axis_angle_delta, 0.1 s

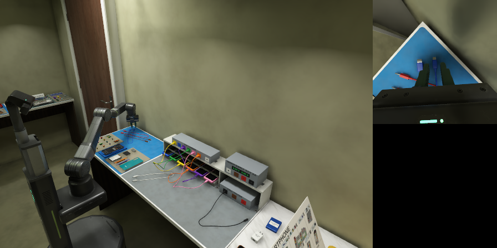R 740 394 44, 17 20 -96, 77 -64 0, 24. Base. Camera -312 -1365 1013, 64 64 -43, 71 -71 1

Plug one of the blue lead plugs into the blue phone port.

position: 0.0 0.0 -1.7; rotation: 0.59 0.81 0.01 0.1
base: 0.0 0.0 0.0
